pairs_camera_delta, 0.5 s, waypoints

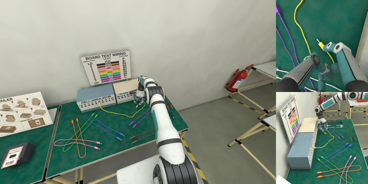R -2 112 1102, -18 89 42, 49 -28 83, 39, tips 0 28 100, 18 -5 147, 16 22 109, -16 22 108, -17 -6 146. Base. Camera 1731, 0 -73 -68

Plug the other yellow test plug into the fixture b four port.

position x=-2 y=+9 z=+9 rotation rx=-0.1 ry=+1.1 rz=+0.9 thumb thumb_x=+0 thumb_y=+0 thumb_z=+0 index index_x=+0 index_y=+0 index_z=+0 middle middle_x=+0 middle_y=+0 middle_z=+0 ring ring_x=+1 ring_y=+0 ring_z=+0 little little_x=+0 little_y=+1 little_z=+0 | base forward=+0 left=+0 turn_left=+0.0
